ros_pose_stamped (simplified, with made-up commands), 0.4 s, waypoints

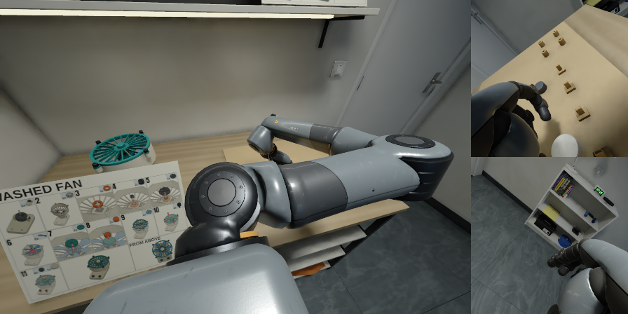R 436 -267 267, -1 0 -100, 100 1 -1, 96, tips 17 -13 122, 29 106 123, 6 107 125, -18 107 121. L 367 497 55, 0 -1 -100, -99 -13 0, 29, tips 17 -15 108, 27 -78 109, 6 -43 74, -13 -40 67. Base. Head 76 40. Camera 71 83 546, 19 75 -64, 97 -24 0
right_pose: {position: {x: 0.4360, y: -0.2672, z: 0.2670}, orientation: {x: -0.705, y: -0.709, z: 0.002, w: 0.001}}
right_gripper: {position: 0.0960}
right_thumb: {thumb_x: 0.0169, thumb_y: -0.0127, thumb_z: 0.1219}
right_index: {index_x: 0.0291, index_y: 0.1060, index_z: 0.1235}
right_middle: {middle_x: 0.0056, middle_y: 0.1070, middle_z: 0.1246}
right_ring: {ring_x: -0.0180, ring_y: 0.1068, ring_z: 0.1211}
left_pose: {position: {x: 0.3668, y: 0.4965, z: 0.0547}, orientation: {x: 0.752, y: -0.659, z: 0.005, w: 0.006}}
left_gripper: {position: 0.0291}
left_thumb: {thumb_x: 0.0171, thumb_y: -0.0151, thumb_z: 0.1077}
left_index: {index_x: 0.0268, index_y: -0.0779, index_z: 0.1089}
left_middle: {middle_x: 0.0056, middle_y: -0.0434, middle_z: 0.0744}
left_ring: {ring_x: -0.0131, ring_y: -0.0404, ring_z: 0.0669}
base: {forward: 0.0000, left: 0.0000, turn_left: 0.000}
head: {pan: 1.327, tilt: 0.691}

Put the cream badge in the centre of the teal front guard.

right_pose: {position: {x: 0.4354, y: -0.2673, z: 0.2672}, orientation: {x: -0.705, y: -0.709, z: 0.002, w: 0.001}}
right_thumb: {thumb_x: 0.0168, thumb_y: -0.0127, thumb_z: 0.1219}
right_index: {index_x: 0.0291, index_y: 0.1059, index_z: 0.1235}
left_pose: {position: {x: 0.3665, y: 0.4973, z: 0.0097}, orientation: {x: 0.753, y: -0.658, z: 0.007, w: -0.003}}
left_gripper: {position: 0.0292}
left_thumb: {thumb_x: 0.0171, thumb_y: -0.0144, thumb_z: 0.1078}
left_index: {index_x: 0.0267, index_y: -0.0779, index_z: 0.1088}
left_middle: {middle_x: 0.0056, middle_y: -0.0434, middle_z: 0.0738}
left_ring: {ring_x: -0.0132, ring_y: -0.0404, ring_z: 0.0661}
